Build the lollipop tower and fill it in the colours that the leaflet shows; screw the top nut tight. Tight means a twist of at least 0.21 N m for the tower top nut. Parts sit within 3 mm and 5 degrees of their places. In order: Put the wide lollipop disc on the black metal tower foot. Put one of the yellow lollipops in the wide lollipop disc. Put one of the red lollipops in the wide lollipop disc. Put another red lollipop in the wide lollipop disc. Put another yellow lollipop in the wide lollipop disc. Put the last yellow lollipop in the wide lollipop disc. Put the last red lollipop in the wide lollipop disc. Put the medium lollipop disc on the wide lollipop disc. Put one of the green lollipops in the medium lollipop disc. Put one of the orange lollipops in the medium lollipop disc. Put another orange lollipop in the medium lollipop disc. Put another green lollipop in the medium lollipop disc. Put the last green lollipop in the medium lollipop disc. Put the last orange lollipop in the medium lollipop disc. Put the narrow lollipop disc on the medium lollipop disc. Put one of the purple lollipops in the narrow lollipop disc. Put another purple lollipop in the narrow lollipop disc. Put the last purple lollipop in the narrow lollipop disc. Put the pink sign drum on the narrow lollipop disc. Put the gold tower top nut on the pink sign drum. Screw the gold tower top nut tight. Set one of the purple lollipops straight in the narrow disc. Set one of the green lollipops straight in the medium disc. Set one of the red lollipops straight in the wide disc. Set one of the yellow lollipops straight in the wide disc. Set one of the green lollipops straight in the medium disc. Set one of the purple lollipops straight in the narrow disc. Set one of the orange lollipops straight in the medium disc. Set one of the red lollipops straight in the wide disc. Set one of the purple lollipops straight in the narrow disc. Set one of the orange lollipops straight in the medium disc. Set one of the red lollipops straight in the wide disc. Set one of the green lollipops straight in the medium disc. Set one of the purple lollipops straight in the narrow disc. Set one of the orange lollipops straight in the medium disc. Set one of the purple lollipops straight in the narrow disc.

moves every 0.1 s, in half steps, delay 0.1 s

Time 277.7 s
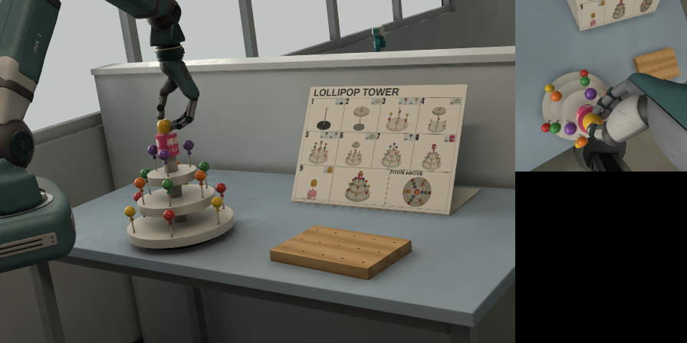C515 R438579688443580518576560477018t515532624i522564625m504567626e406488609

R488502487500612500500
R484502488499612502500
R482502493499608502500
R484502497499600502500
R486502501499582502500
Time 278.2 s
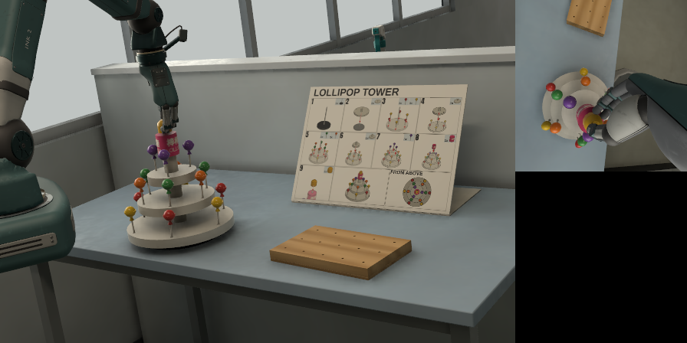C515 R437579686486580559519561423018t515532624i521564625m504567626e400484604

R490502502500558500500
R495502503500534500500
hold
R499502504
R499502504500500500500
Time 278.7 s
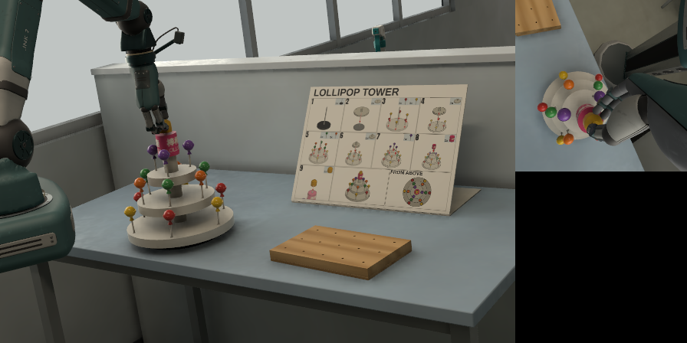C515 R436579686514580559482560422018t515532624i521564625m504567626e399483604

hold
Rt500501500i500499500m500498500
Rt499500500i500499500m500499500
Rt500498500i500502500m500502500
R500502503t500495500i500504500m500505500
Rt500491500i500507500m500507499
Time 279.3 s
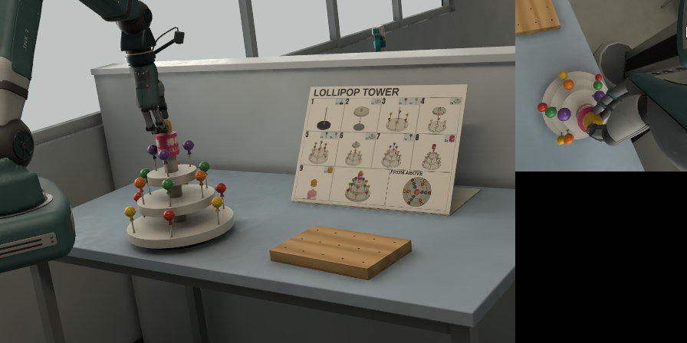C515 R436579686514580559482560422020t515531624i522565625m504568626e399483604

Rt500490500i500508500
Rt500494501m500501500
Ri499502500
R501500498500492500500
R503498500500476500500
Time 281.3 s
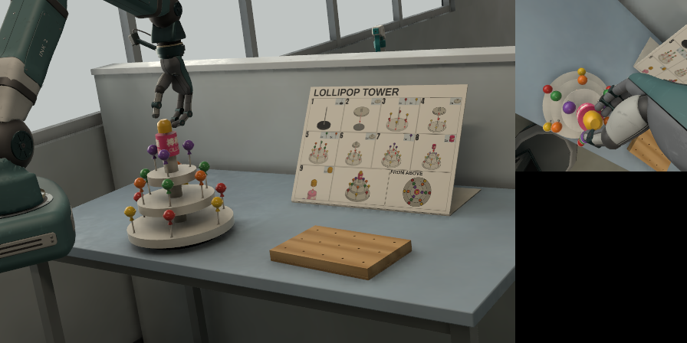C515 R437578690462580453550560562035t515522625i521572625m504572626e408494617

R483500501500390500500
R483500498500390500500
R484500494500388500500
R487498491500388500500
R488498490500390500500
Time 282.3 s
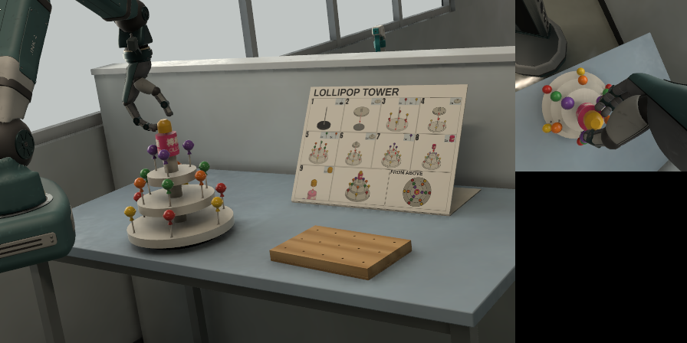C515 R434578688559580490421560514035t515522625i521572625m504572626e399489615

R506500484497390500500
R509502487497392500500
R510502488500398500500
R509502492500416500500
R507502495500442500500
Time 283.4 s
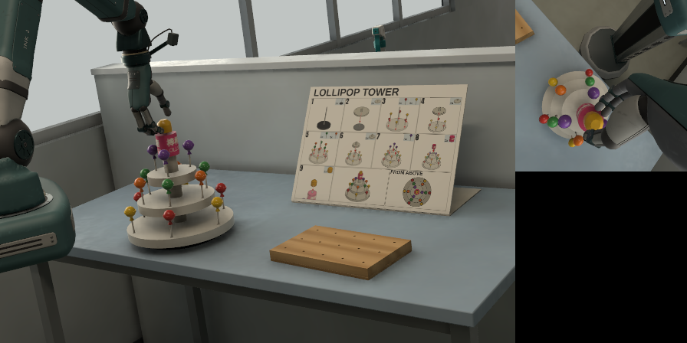C515 R435579686532580551458560432035t515522625i521572625m504572626e398484605

hold
Ri500496500m500494500
Rt500506500i500493500m500499500
Rt500505500i500493500
Rt500505500
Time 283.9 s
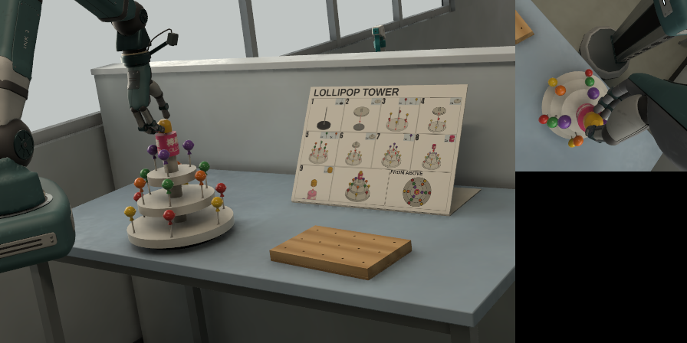C515 R435579686532580551458560432022t515530625i521566626m504568626e398484605

Rt500502499i500498499m500497499
R502500501t501506498i500495498m500496499
R500500503500508500500t501507498
R497500503500524500500
R495502506500548500500t500505499
R494502510500574500500
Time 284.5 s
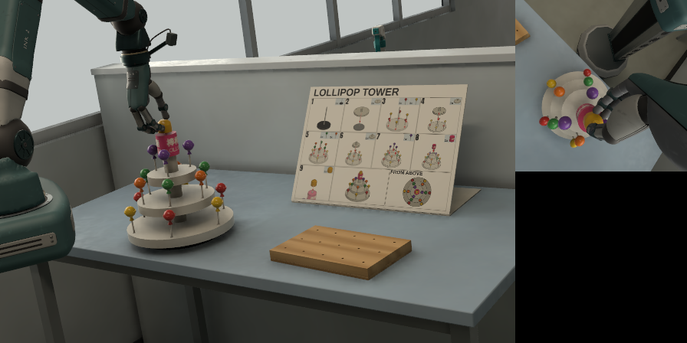C515 R435579686536580549453560436018t515533624i521565626m504567626e398484606

R493504515500594500500m500496499
R493504518500606500500t502504499
R497504519500612500500
R500504518501612498500
R503504518501610498500
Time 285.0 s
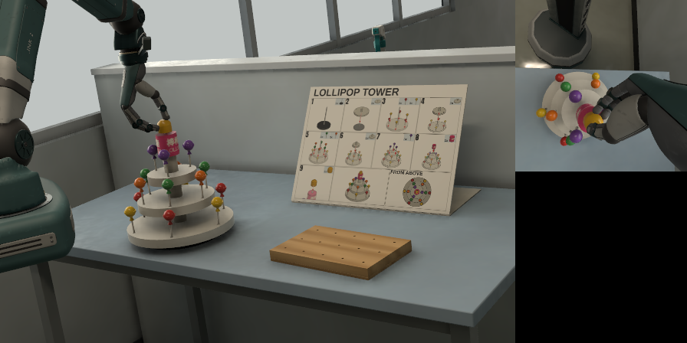C515 R434579687560580504420560493018t515533624i521565626m504567626e398488612

R508504518500612500500
R511502515500612500500
R514502512501612498500
R516502509501612498500
R518504507500612500500
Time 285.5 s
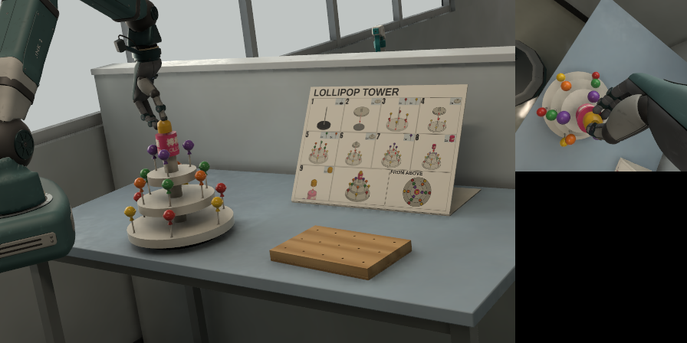C515 R434579690535580451454560565018t516533624i521564625m504567626e402494619

R519504503500612500500
R518502500501612498500
R518502494500612500500
R518502492500612500500
R515502489500612500500
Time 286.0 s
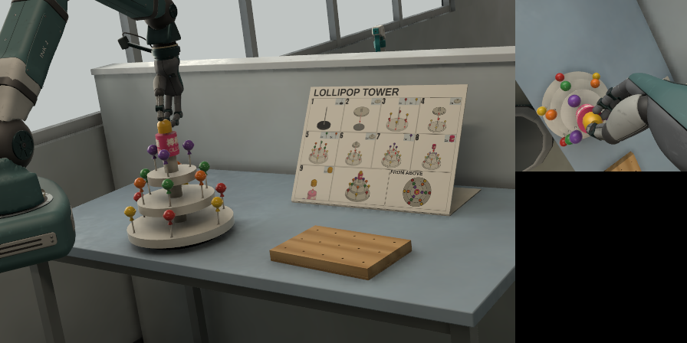C515 R436579691476580445532560573018t516532624i521564625m504566626e407495619

R512502486500612500500
R509502484500610500500
R504502483500612500500
R502502483500610500500
R497502482500610500500
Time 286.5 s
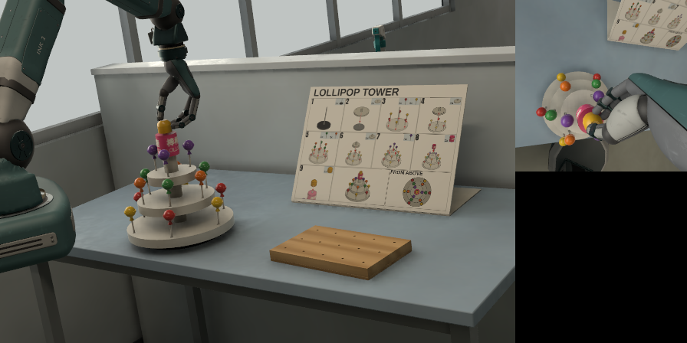C515 R438579689440580493579560509018t515532624i521564625m504566626e407490613

R493502484500612500500
R490502484500610500500
R488502487499610502500
R484502491499610502500
R484502494500608500500
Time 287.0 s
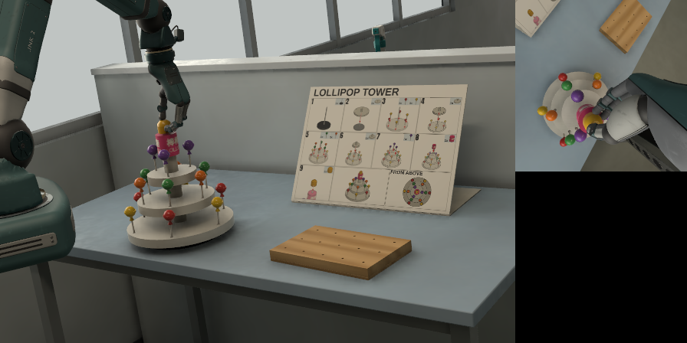C515 R438579687464580548548560437018t515532624i521563625m504566625e402485605

R483502498500602500500
R486502501499582502500
R492502503499558502500
R493504505500532500500
R496504505500514500500
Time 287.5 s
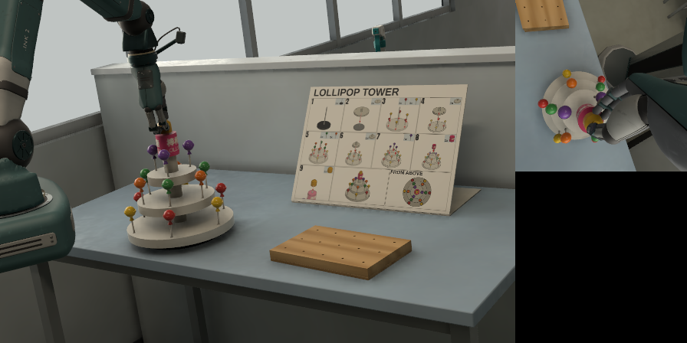C515 R436579686510580559486560421017t515533624i521564625m504566626e399483604

hold
R500502506
hold
Rt500502499i500498499m500498499
Rt500499500i500499500m500499500
Rt500497500i500502500m500502500
Rt500495500i500504500m500504500
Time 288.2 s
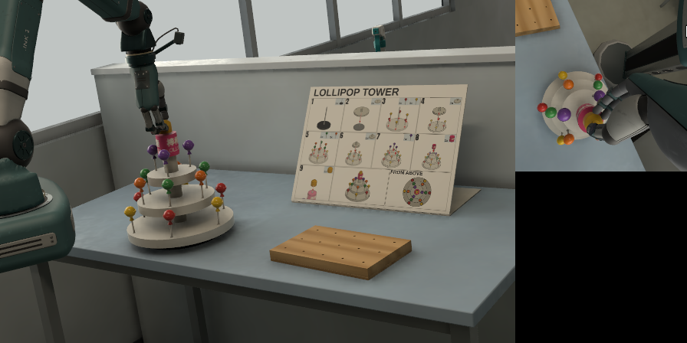C515 R436579686514580559481560422018t515532624i521564625m504567626e399484604

Rt500490500i500508500m500508500
Rt500489500i500508500m500507500
Rt500493500i500507500m500502500
Ri500501500
R501500498500490500500t500500501
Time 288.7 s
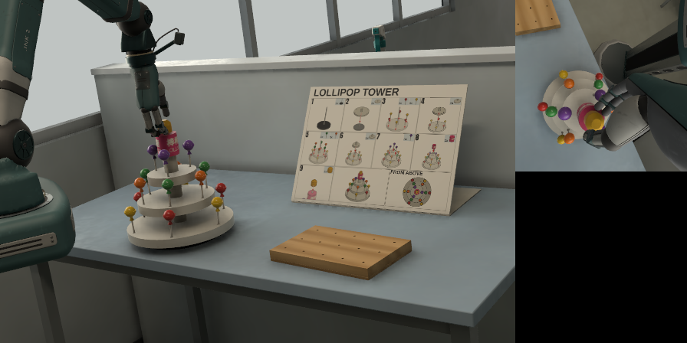C515 R436580686514580559482560422037t515521624i521574625m504574626e399484605

R504500498500476500500t500501500
R508498499500452500500t500501500
R511496502500426500500
R513496506500406500500
R515498507500396500500
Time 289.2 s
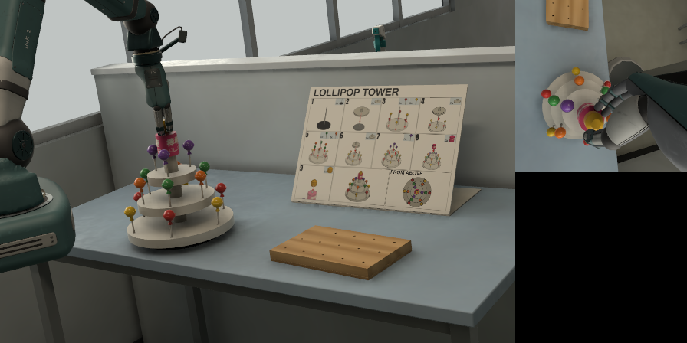C515 R437579687488580559516560422035t515522624i521572625m504572625e400484604

R512498510500392500500
R508500512500390500500
R507498514500388500500
R504500514501390498500
R500500516503390500500
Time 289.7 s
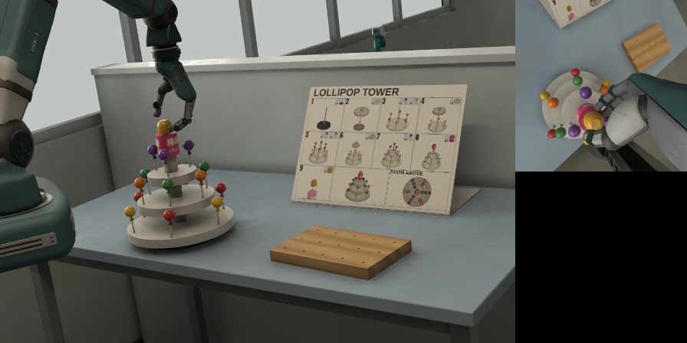C515 R438579688443580520575560473035t515522624i521572625m504572625e405487609

R497500516500388500500
R494500516500388500500
R491500513500390500500
R488498511500390500500
R486498507500390500500
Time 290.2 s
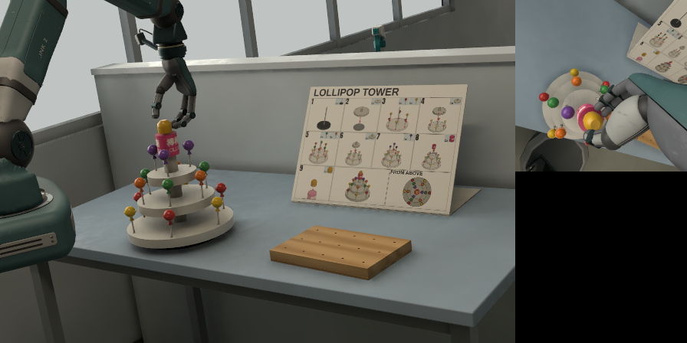C515 R437579690454580461561560551035t515522624i521572625m504572625e408493616

R486500504500390500500
R485500503500390500500
R483500498500390500500
R484500494500390500500
R487500491500390500500
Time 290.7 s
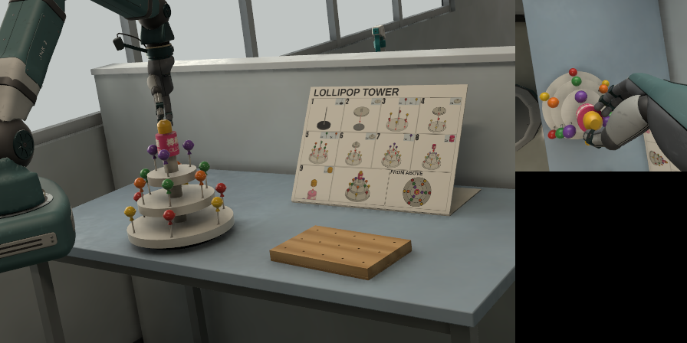C515 R435579690509580440488560579035t515522624i521572625m504572625e405495620

R488500490500390500500
R489500488500390500500
R492498485500390500500
R496498483500388500500
R500500484500390500500
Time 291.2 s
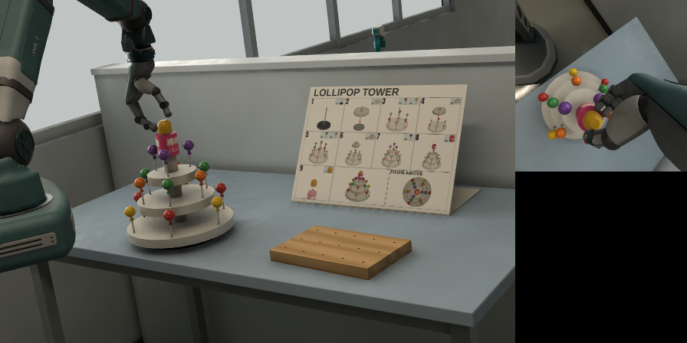C515 R434579688556580478426560530035t515522624i521572625m504572625e400491616

R503500484500390500500
R506500484497390500500
R509500487497392500500
R509502489500398500500
R509504492500416500500
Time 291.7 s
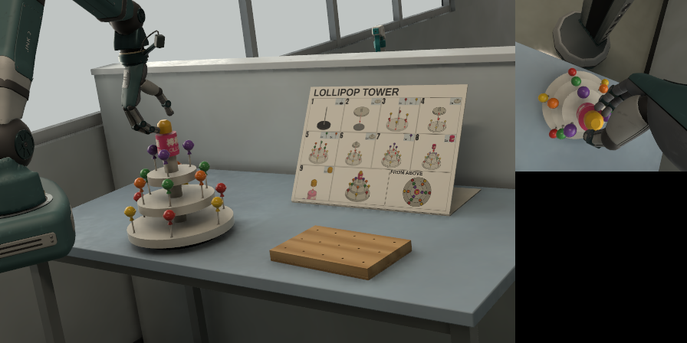C515 R435579687548580536436560452035t515522624i521572625m504572625e398486609

R507502495500442500500
R504500498500466500500
hold
hold
hold
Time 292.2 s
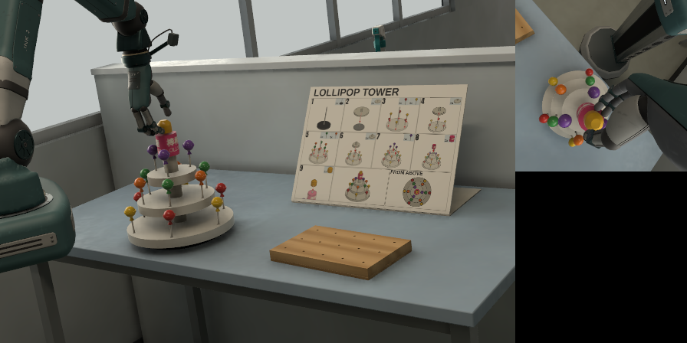C515 R435579686532580551458560432035t515522624i521572625m504572625e398484606

Rt500504500i500495500m500495500
hold
Rt500504500i500495500m500494500
Rt500504500i500495500m500500499
R502500501i499500500m500500499
Rt500504500i500501500
Rt500504500
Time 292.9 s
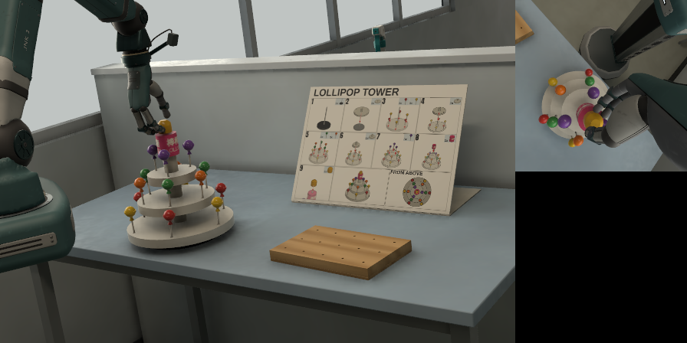C515 R435579686532580551458560432026t515528624i521568626m504570625e398484606

Rt500504500
Rt500503500
Rt500503500
Rt500501500i500497500
Rt500504499i499495499m500498500
R500502500500502500500t500505498i499494498
R499502502500516500500t500506498m500497499
R497502503500534500500i500495499
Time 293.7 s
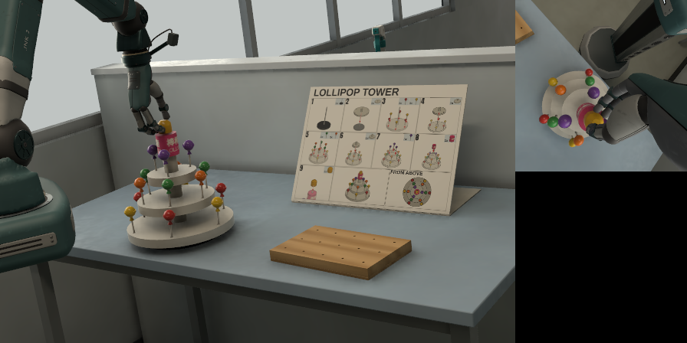C515 R435579686532580551458560432021t515532624i521567625m504569625e398484606

R492502506500560500500
R491504511500586500500i500497500m500497499
R491504513500602500500t502504499
R493504515500610500500
R496504517500612500500
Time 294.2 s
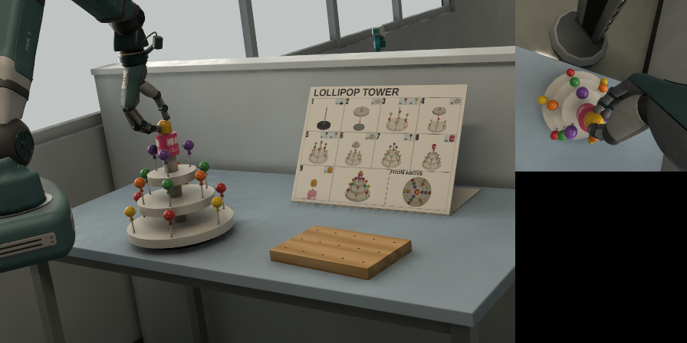C515 R434579687556580523426560470018t514533623i521566625m504568624e398486610

R500504518500612500500
R504504517500610500500
R508504515500612500500
R511504515500612500500
R514504512500610500500
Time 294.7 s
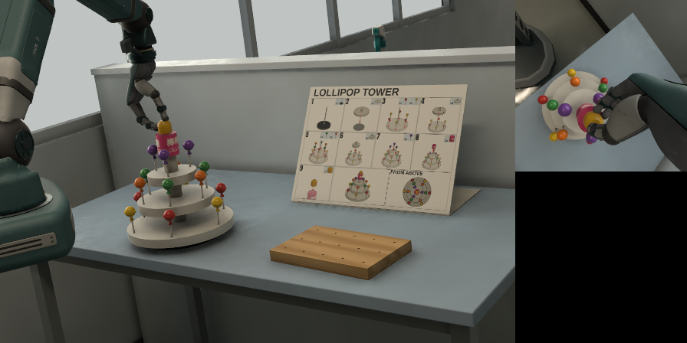C515 R434579689548580464436560548018t515533624i521565625m504567624e401492618

R515504507501612498500
R517504504501612498500
R517504502500612500500
R517504499500610500500
R518504494500612500500
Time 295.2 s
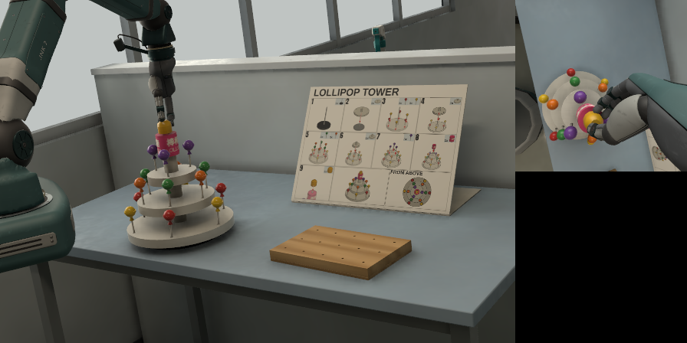C515 R435579690493580440509560579018t515533624i521565625m504567624e406496620

R516504490501612498500
R515504489501612498500
R512502486500612500500
R509504484500612500500t502505499
R504504483500610500500
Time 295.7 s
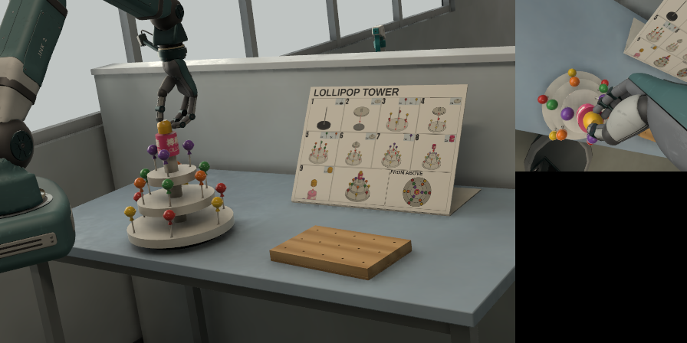C515 R437579690445580475573560533018t515533624i521565625m504567624e408492615

R502502483500612500500
R499504483500612500500
R494504482500610500500
R492504485499610502500t503505499
R489504488499612502500
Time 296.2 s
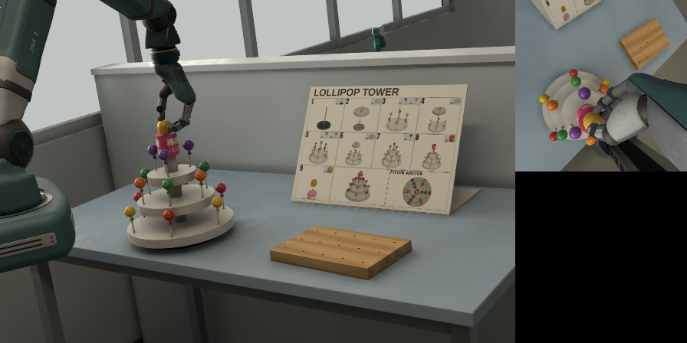C515 R438580688451580535566560455018t514533624i521565625m504567624e404486607

R485504490499610502500
R485504493499604502500
R487504497499594502500
R490504499499572502500
R493504502499546502500
